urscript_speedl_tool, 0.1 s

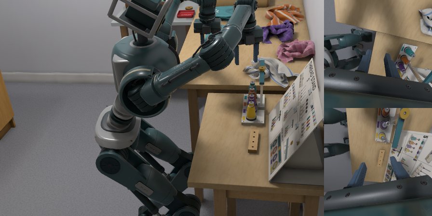R 247 727 1502, 0 100 -1, 99 0 15, 60. L 129 783 1774, 0 100 0, 98 0 -21, 32. Base. Camera 1021, -5 52 86, 100 9 0

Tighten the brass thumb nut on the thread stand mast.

halt
